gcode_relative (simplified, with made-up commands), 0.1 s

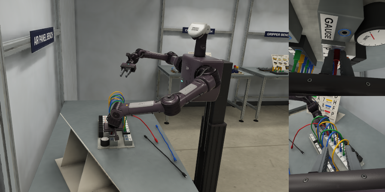R 497 -309 346, 44 76 -47, 87 -50 0, 33. L 609 52 59, 4 -70 -71, 100 7 -1, 12. Base. Camera 705 1451 742, -20 -93 -30, -98 19 5

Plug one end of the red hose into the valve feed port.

T2 G91 G1 X0.0 Y0.0 Z0.0 A0.0 B0.0 C0.0 S0.1
